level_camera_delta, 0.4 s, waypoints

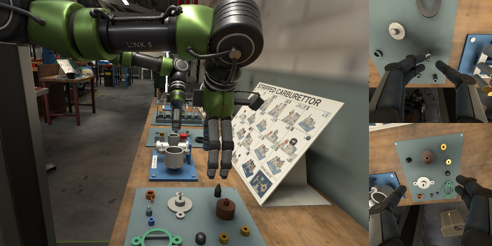R 66 184 399, 0 100 0, 7 0 -100, 99, tips 0 -59 145, 12 57 147, -12 57 147. L -19 268 841, 0 100 0, -1 0 -100, 19, tips 0 19 146, 12 -18 147, -12 -18 147. Base. Camera 331, 2 28 96, 100 -6 0

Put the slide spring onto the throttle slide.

R500500500500500500501t500500500i500500499m500500499 L502521500500500500501t500500500i500500500m500500500 B500500500
